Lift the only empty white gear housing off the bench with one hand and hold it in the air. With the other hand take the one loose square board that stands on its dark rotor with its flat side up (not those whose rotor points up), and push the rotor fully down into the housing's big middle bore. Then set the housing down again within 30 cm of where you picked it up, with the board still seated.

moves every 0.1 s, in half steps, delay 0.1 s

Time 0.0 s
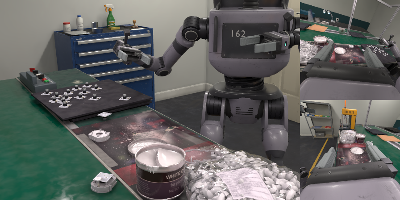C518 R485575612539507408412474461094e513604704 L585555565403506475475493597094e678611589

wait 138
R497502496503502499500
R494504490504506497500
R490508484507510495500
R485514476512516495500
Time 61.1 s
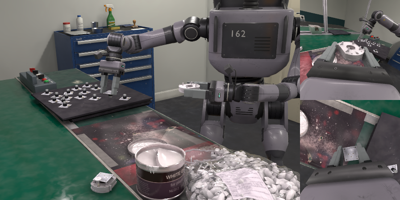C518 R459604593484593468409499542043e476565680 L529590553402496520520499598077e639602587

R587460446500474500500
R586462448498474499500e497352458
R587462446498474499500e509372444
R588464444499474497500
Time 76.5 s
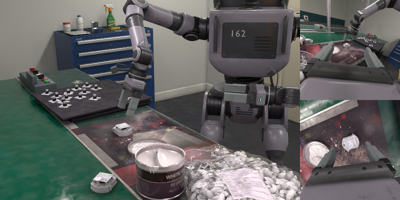C518 R475611568467593486462501593091e484522637 L562592547402496520520500598094e663610588

R515444506
R512464504
R508478502
R504490502
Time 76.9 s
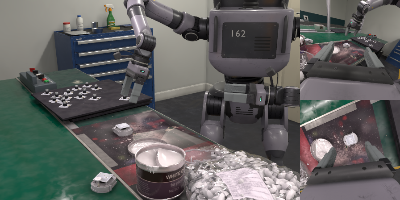C518 R478602569467593486462500593091e485518640 L562592547402496520520500598094e663610588

R500496500
hold
hold
hold
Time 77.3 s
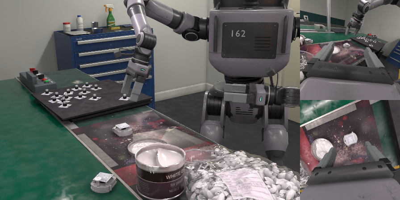C518 R478602569467593486462500593091e485518641 L562592547402496520520500598094e663610588

hold
hold
hold
hold
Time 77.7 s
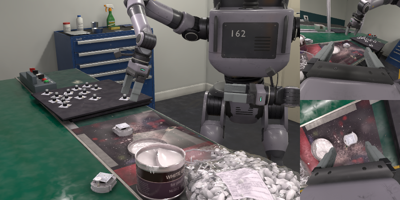C518 R478602569467593486462500593091e485518641 L562592547402496520520500598094e663610588

done
